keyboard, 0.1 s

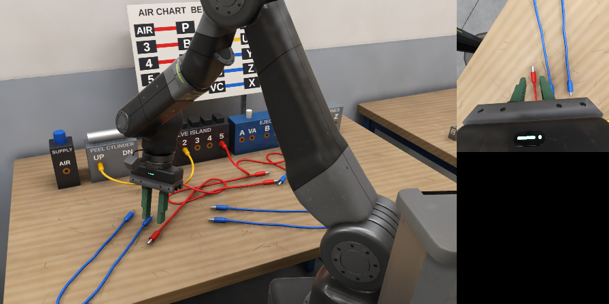R -162 576 751, -10 96 -24, -92 0 40, 28. Base. Camera 642, 1 48 88, 100 -2 0

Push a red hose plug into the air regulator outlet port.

> f13
